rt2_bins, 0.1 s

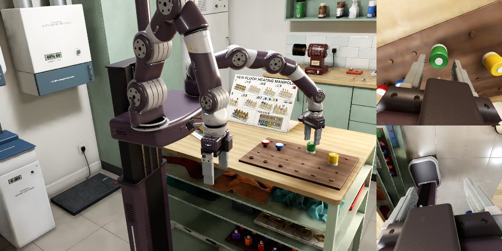R 330 -248 269, 0 0 -100, 0 -100 0, 94. L 487 505 78, 0 0 -100, 77 -64 0, 55. Base. Camera 693 -1024 759, -46 81 -37, 88 48 -6

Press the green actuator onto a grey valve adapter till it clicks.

0 128 128 128 128 128 128 0 128 128 128 129 128 128 107 128 128 128
